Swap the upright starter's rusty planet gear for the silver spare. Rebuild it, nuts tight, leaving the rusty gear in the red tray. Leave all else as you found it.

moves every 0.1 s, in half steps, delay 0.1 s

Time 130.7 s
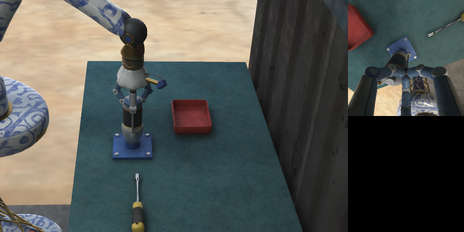C534 R483728595499600509419505441005t500490632i509506633m491505632e410633605

R500500500498398492500
R500500500500390492500t500505497i492495494m507496495
R500500500500390490500i491494494m508496494e494502477
R500500500500390490500t500506497i491494493
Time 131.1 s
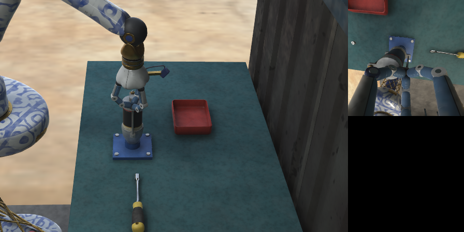C534 R483728595499600508477508403005t500490632i509506633m491505632e410633602

R500500500498392490500
R500500502498390492500m508495494
R500500502498390492500t500505497
R500500502500392492500
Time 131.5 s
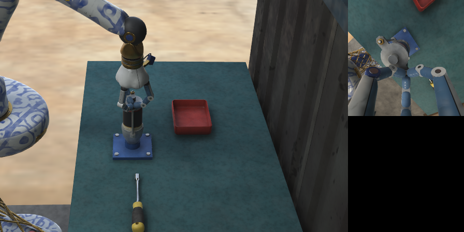C534 R483728595499600507548507412004t500491632i509506633m491505632e409633598

R500500502500390492500
R500500502498390492500
R500502502499392494500
R500502500499390494500
